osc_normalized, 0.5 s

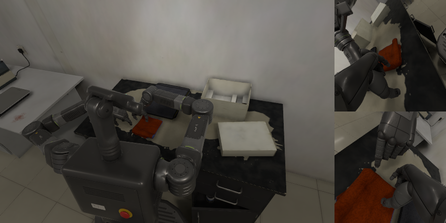R 505 112 48, -4 -6 -100, 14 99 -7, 38, tips 15 10 125, 14 83 125, 6 44 74, -10 40 66, -22 40 59. L 439 195 66, 16 -1 -99, -13 99 -3, 47, tips 15 -5 124, 15 -89 126, 6 -44 74, -10 -40 66, -21 -39 60. Base. Camera -209 -303 870, 68 23 -70, 22 -97 -10

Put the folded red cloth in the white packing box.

[-0.089, 0.049, -0.002, -0.093, -0.031, 0.004, 0.21, 0.000, 0.000, 0.000, 0.000, 0.000, 0.000, 0.000, 0.000, 0.000, 0.000, 0.000, 0.000, 0.000, 0.000, 0.000, -0.018, 0.349, 0.059, -0.007, 0.093, 0.285, 0.01, 0.000, 0.000, 0.000, 0.000, 0.000, 0.000, 0.000, 0.000, 0.000, 0.000, 0.000, 0.000, 0.000, 0.000, 0.000, 0.000, 0.000, 0.000]
